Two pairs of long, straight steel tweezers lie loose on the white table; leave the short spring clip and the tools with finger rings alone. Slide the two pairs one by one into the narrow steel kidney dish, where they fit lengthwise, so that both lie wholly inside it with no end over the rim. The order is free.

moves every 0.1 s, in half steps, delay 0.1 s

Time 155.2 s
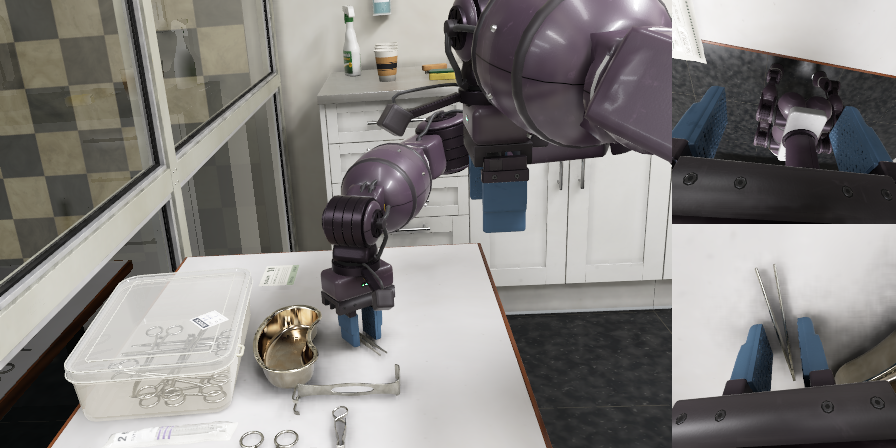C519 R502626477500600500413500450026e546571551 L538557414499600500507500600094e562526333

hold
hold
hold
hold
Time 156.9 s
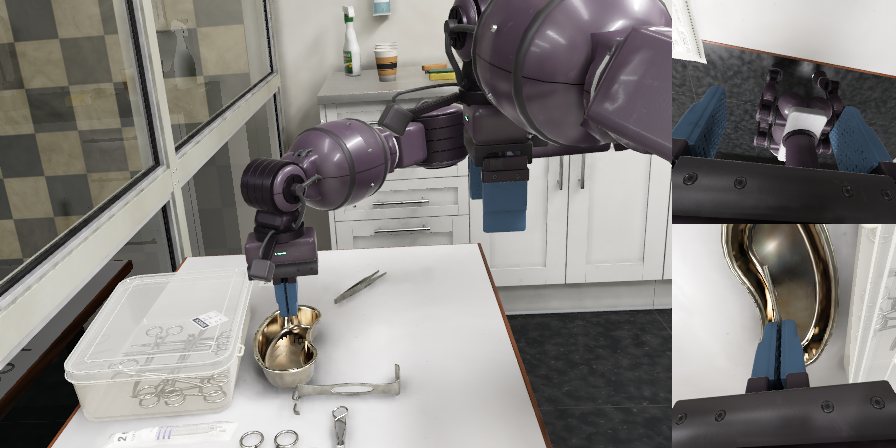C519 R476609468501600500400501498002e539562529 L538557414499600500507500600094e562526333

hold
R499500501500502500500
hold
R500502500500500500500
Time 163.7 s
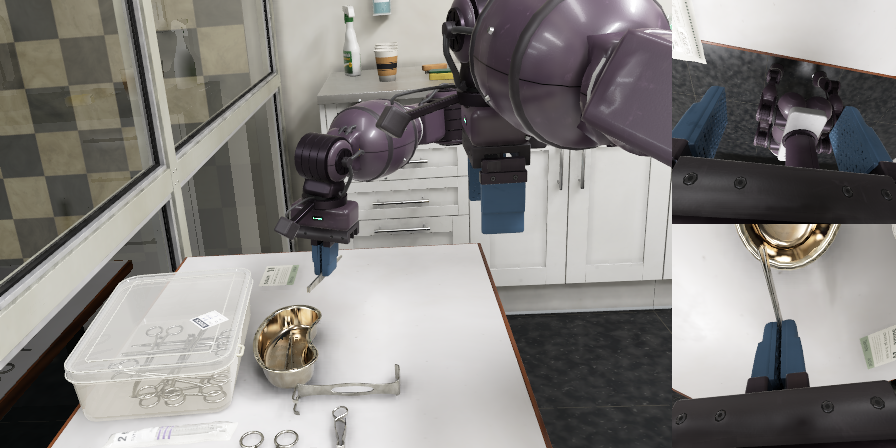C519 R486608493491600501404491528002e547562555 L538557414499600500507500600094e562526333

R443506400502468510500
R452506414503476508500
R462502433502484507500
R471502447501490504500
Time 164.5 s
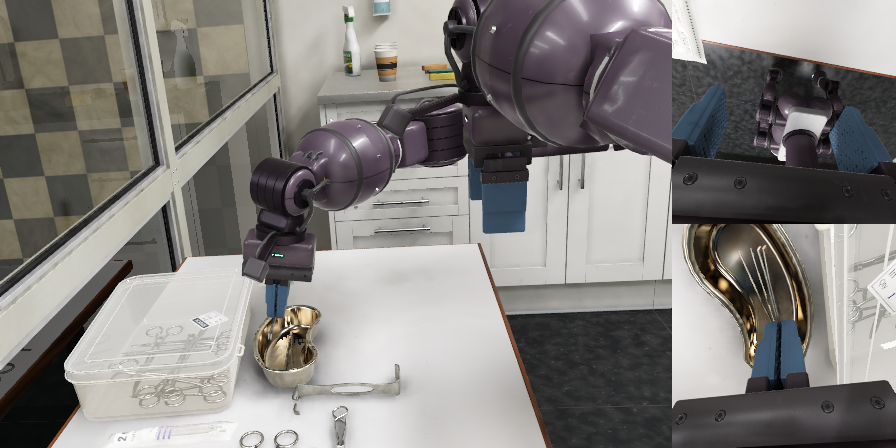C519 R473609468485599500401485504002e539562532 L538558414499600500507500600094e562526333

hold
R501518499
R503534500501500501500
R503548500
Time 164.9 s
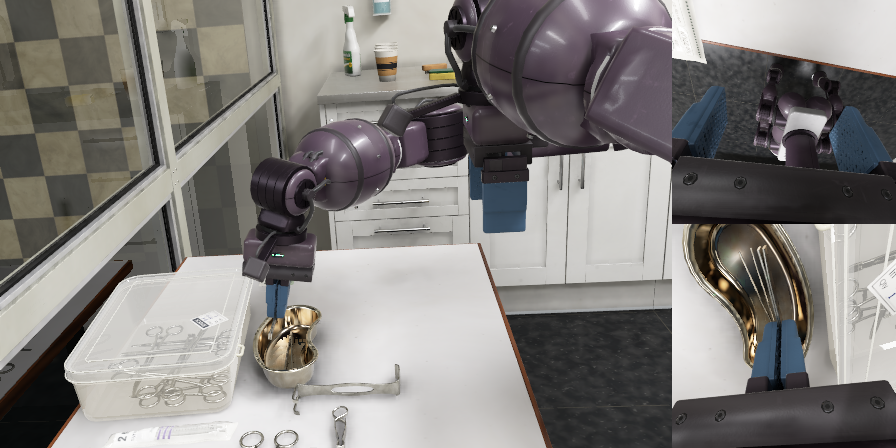C519 R473610468484599500401484504002e539563532 L538557414499600500507500600094e562526333

R500546500
R500542500
R500534500
R500528500
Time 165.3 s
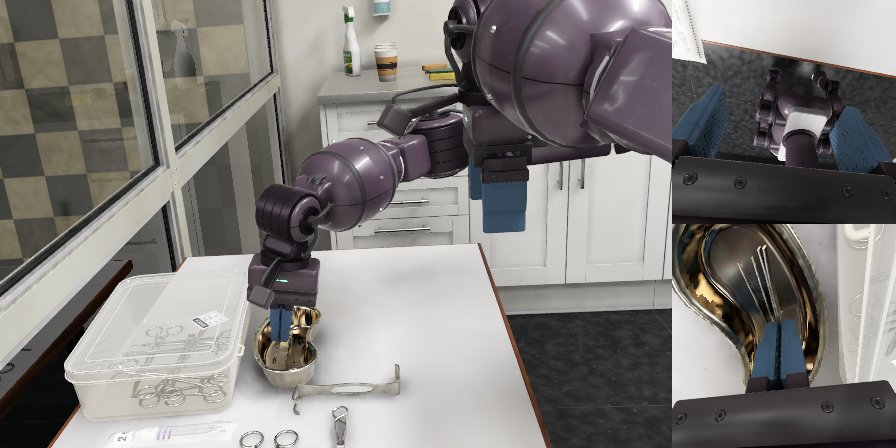C519 R473619468484599501401484504002e540567531 L538557414499600500507500600094e562526333

R500522500500500500514
R500512500
hold
hold
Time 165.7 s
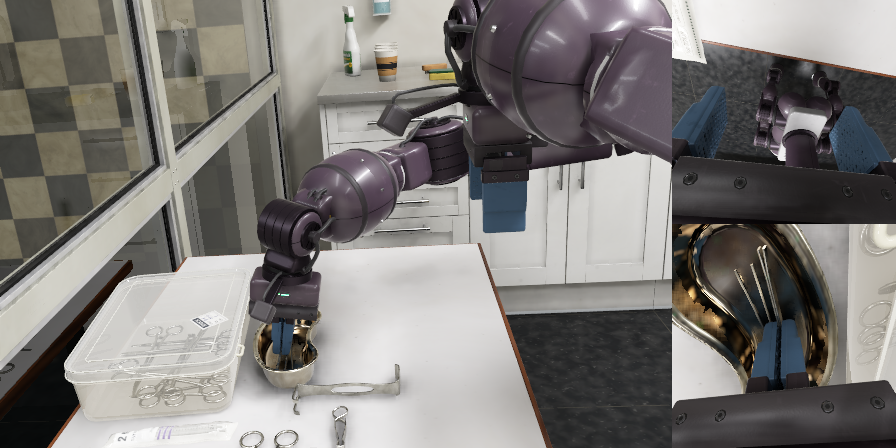C519 R473624468484599501401484504002e540570531 L538557414499600500507500600094e562526333

hold
hold
hold
hold
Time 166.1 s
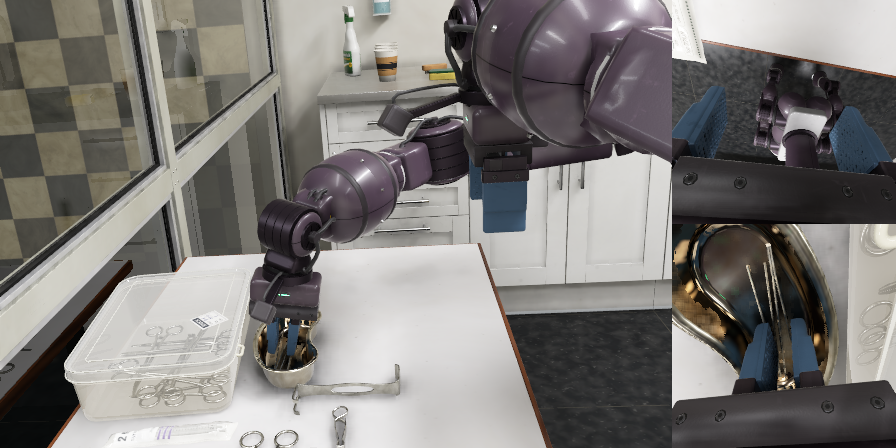C519 R473624468484599501401484504016e540570531 L538557414499600500507500600094e562526333

R500476500
R500450500
R499420499
R503408494500498497533
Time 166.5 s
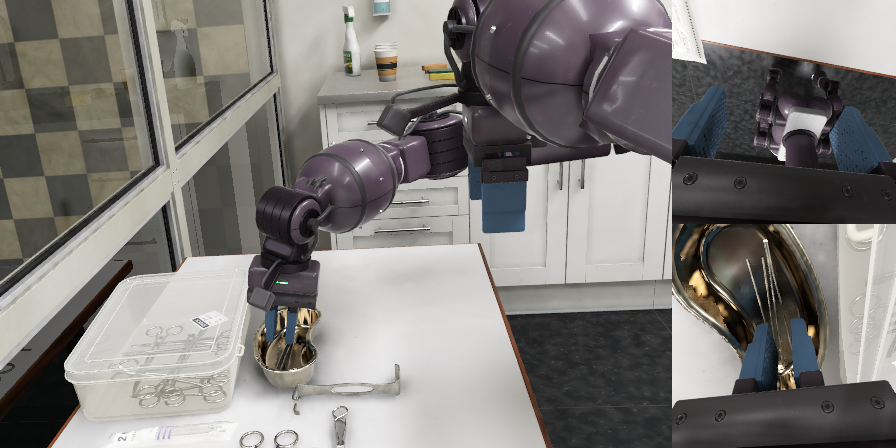C519 R473615468484599501401484504016e540565532 L538557414499600500507500600094e562526333

R501404476498498490500
R502414458500500483540
R502436441500500480540
R502456435500500483540
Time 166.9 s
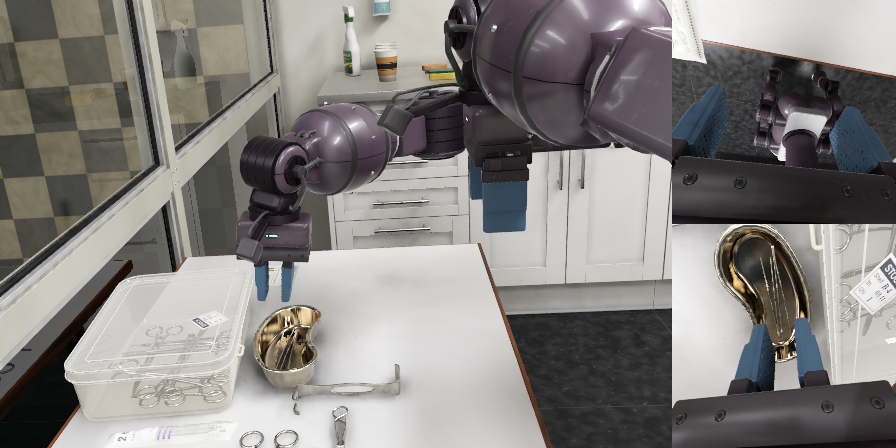C519 R473599462492600501400492503028e538558526 L538557414499600500507500600094e562526333

R501472439498498487540
R501478450500500492540
R501488470501500496530
hold
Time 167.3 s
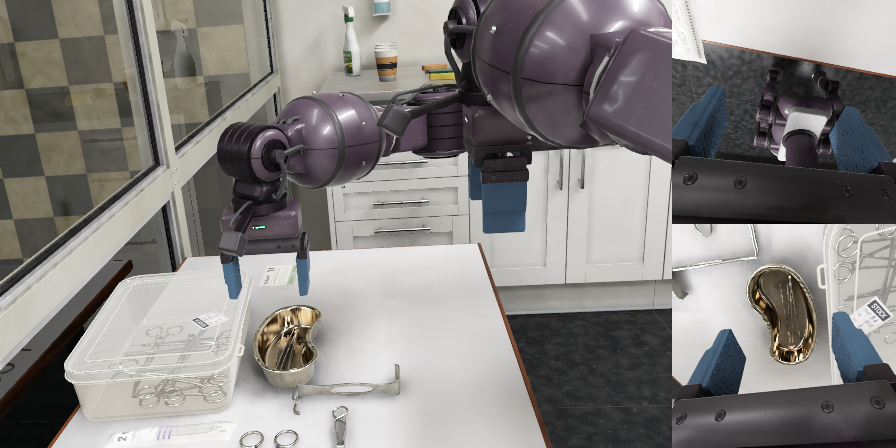C519 R474593451500600500400500503093e538553509 L538557414499600500507500600094e562526333

hold
hold
hold
hold
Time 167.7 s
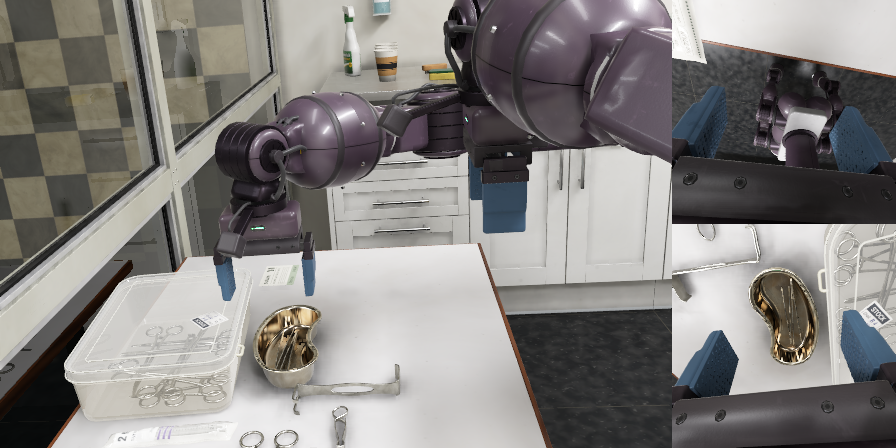C519 R474593451500600501400500503094e538553508 L538557414499600500507500600094e562526332

hold
hold
hold
hold
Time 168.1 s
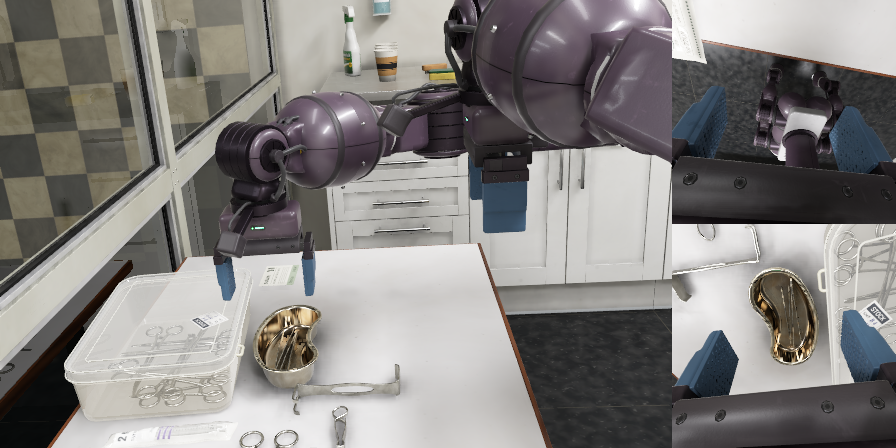C519 R474593451500600501400500503094e538553508 L538557414499600500507500600094e562526333

hold
hold
hold
hold
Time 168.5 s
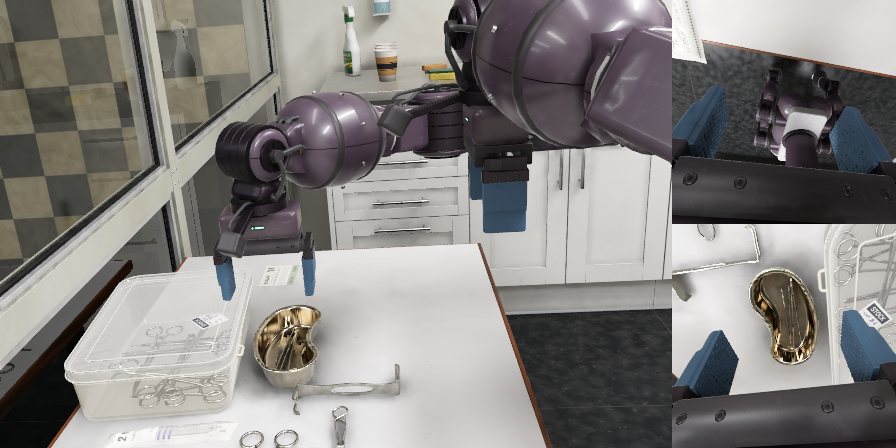C519 R474593451500600501400500503094e538553508 L538557414499600500507500600094e562526333

done
